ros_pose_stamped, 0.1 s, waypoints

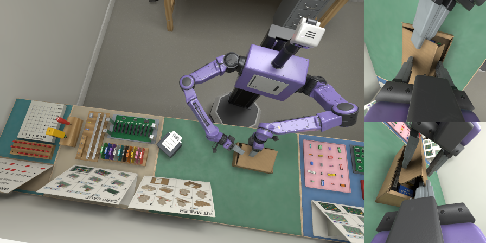R 543 -19 122, 19 96 -21, 51 9 86, 5. L 512 33 124, 33 5 -94, -93 -15 -33, 60. Base. Camera 795 -285 1243, -27 -11 -96, -33 94 -2
right_pose: {position: {x: 0.5426, y: -0.0193, z: 0.1223}, orientation: {x: -0.265, y: -0.733, z: -0.620, w: 0.096}}
right_gripper: {position: 0.0046}
left_pose: {position: {x: 0.5115, y: 0.0333, z: 0.1237}, orientation: {x: -0.751, y: 0.638, z: -0.109, w: 0.129}}
left_gripper: {position: 0.0603}
base: {forward: 0.0000, left: 0.0000, turn_left: 0.000}

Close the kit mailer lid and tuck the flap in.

right_pose: {position: {x: 0.5362, y: -0.0200, z: 0.1132}, orientation: {x: -0.230, y: -0.733, z: -0.637, w: 0.064}}
right_gripper: {position: 0.0021}
left_pose: {position: {x: 0.5116, y: 0.0335, z: 0.1130}, orientation: {x: -0.751, y: 0.637, z: -0.113, w: 0.133}}
left_gripper: {position: 0.0595}
